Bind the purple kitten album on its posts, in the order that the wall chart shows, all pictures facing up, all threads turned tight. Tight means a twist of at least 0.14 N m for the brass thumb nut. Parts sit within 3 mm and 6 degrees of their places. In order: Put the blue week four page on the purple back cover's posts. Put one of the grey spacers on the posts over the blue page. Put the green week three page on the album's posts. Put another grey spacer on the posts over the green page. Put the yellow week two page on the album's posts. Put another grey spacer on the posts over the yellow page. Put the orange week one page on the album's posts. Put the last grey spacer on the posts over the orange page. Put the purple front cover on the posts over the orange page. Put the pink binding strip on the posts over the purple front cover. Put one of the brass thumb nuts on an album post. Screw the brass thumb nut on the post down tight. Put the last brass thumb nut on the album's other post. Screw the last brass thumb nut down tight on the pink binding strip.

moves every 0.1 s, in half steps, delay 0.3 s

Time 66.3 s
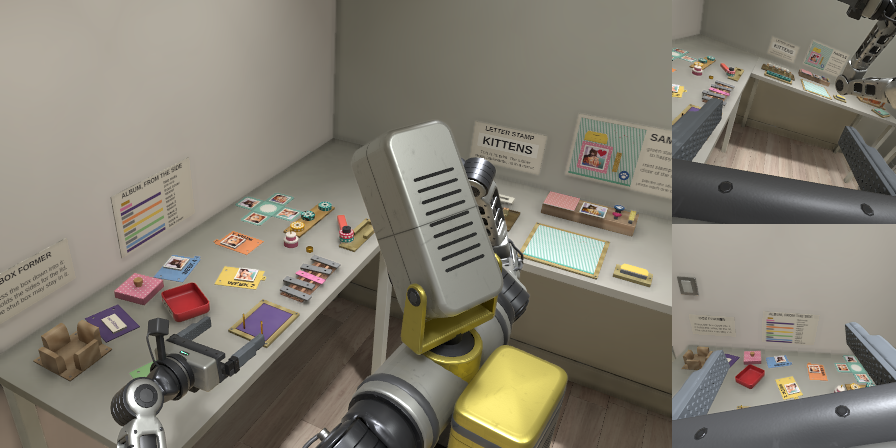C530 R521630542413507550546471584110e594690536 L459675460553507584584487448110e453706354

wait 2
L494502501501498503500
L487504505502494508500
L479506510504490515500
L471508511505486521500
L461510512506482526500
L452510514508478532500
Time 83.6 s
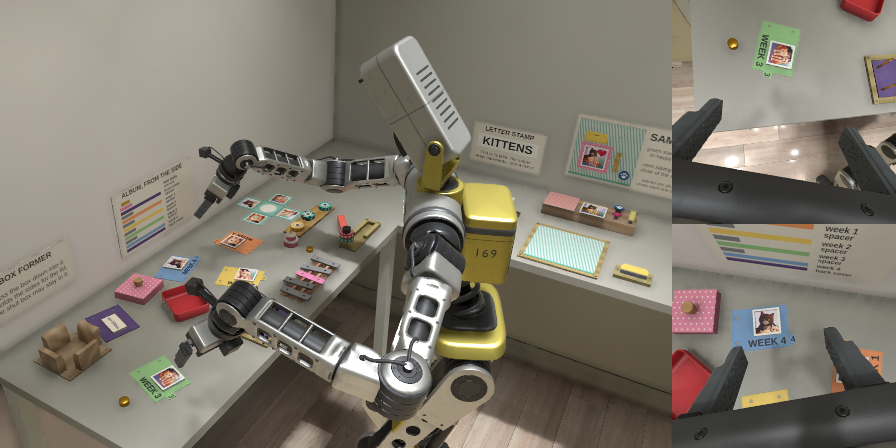C530 R409710620444581516517493598073e502689640 L442701476461582542574500568110e528673426

R457582488493506503500e484502453
R476562493
R488536497496502502500
R496516499
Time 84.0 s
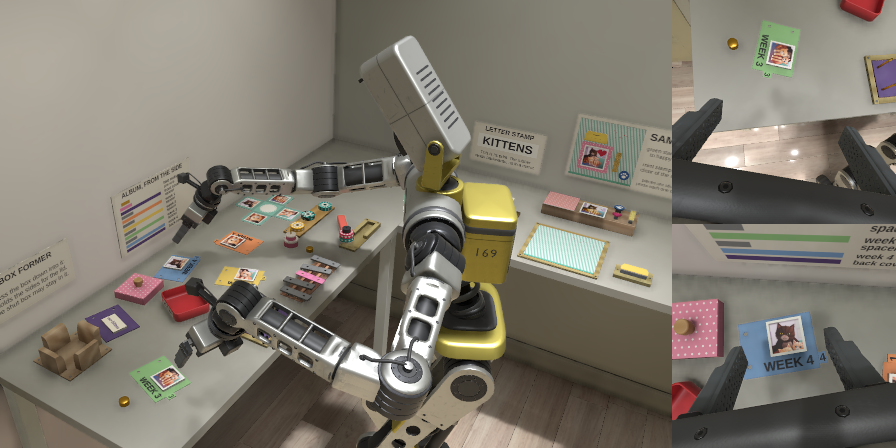C530 R397726617445582514522498598073e497687631 L442701476461582542574500568110e528673426

hold
hold
hold
R491506503500500500494
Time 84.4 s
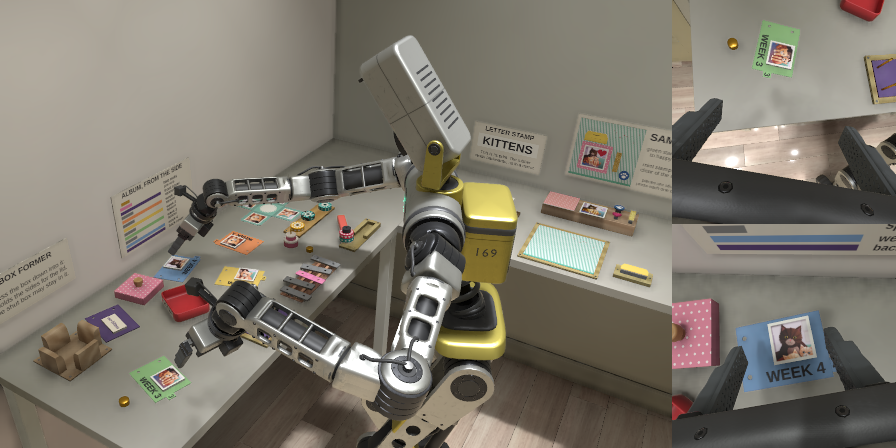C530 R395733616444582513523500597073e496688625 L442701476461582542574500568110e528673426

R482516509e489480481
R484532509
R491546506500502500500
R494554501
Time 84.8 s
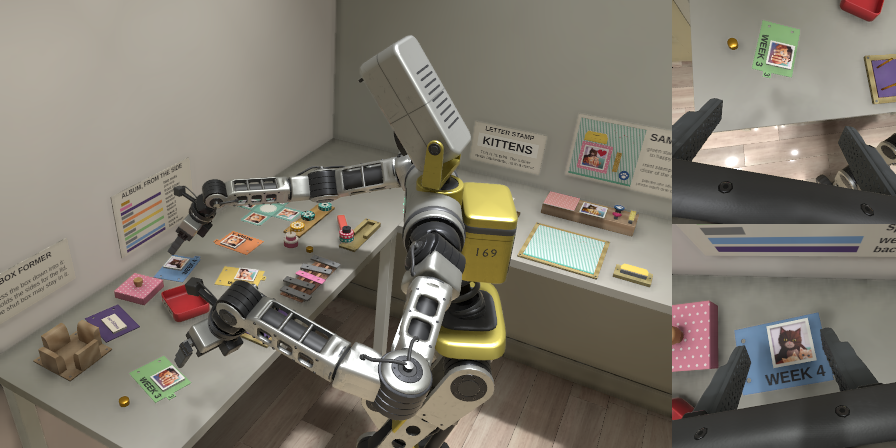C530 R394734617444582513523500597067e495688625 L442701476461582542574500568110e528673426

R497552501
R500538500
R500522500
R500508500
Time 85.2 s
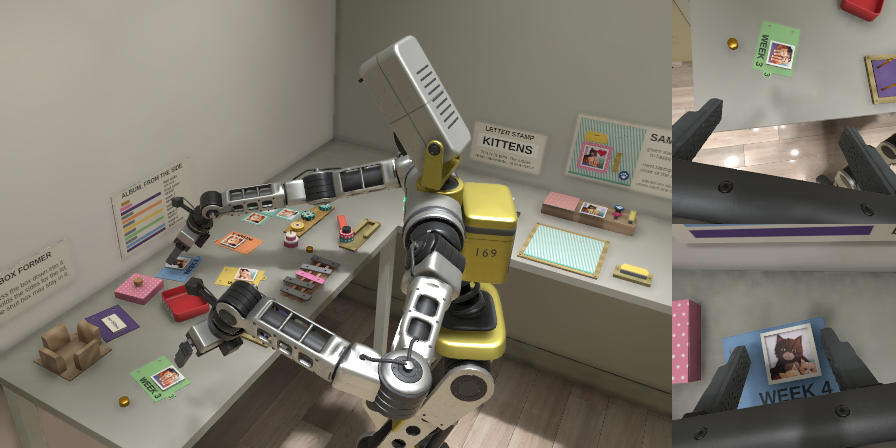C530 R392744618445582514524500597067e493686618 L442701476461582542574500568110e528673426

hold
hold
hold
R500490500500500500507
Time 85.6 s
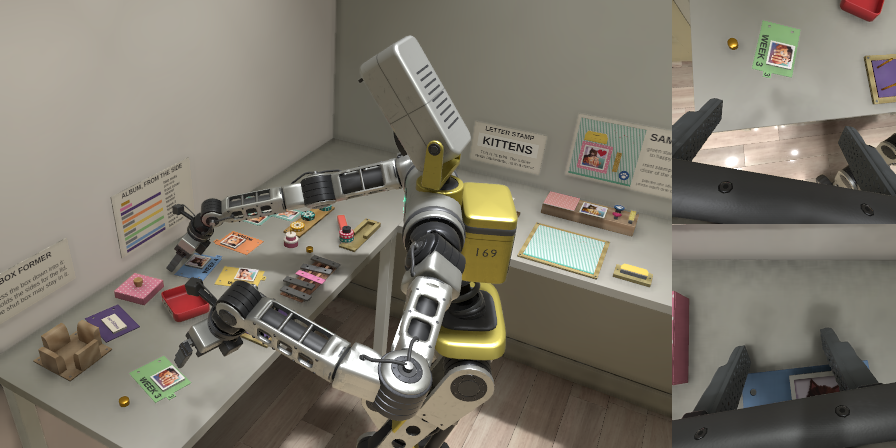C530 R392748618444582514524500597067e492685612 L442701476461582542574500568110e528673426

R500476500
R502458501
R506446502
R525458505500504500500
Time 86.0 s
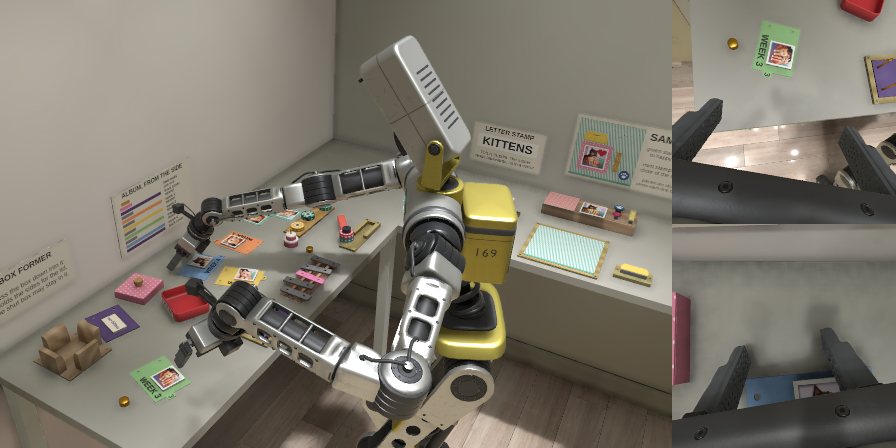C530 R392746618444582514524500597074e493686614 L442701476461582542574500568110e528673426

R548482508500508500500
R563498511500508500500
R565500510500508500500
R549502509500508500500
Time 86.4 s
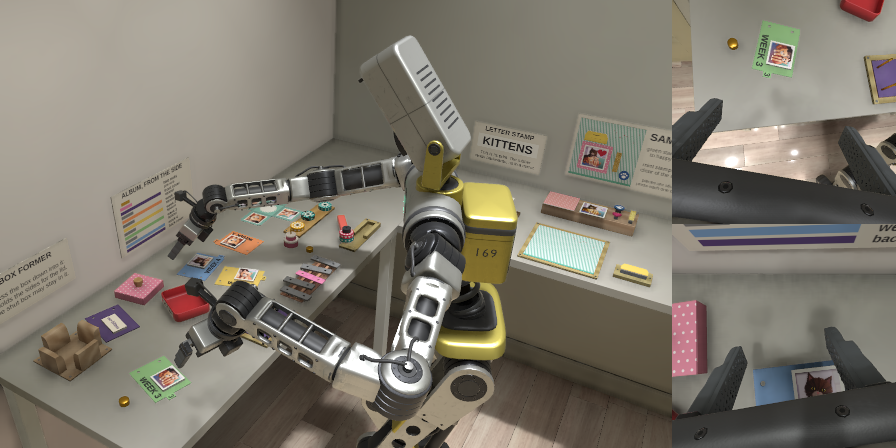C530 R397737619445582515527500596074e497690629 L442701476461582542574500568110e528673426

R527502506
R511502502
hold
hold
